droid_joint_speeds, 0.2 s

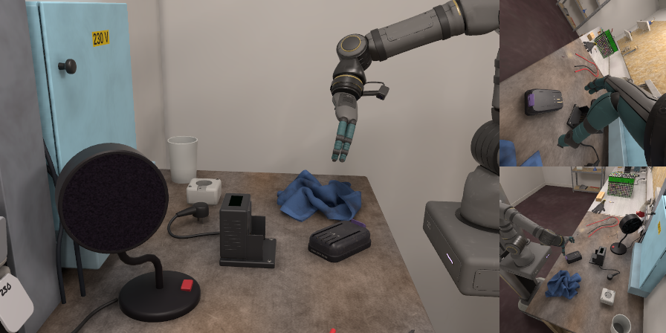R joints -12 -4 -19 116 45 68 -113, 403 74 176, 18 6 -98, 8 99 8, 81, tips 13 -14 101, 18 94 101, 3 96 101. Torso joints 533. Camera 506 999 447, 7 -95 -31, -100 -8 1

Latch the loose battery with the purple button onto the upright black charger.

[-0.05, 0.46, 0.06, -0.04, -0.02, 0.35, -1.17, 0.00, 0.001, -0.039, -0.012, 0.000, 0.025, -0.008, 0.000, 0.016, -0.001, 0.000]
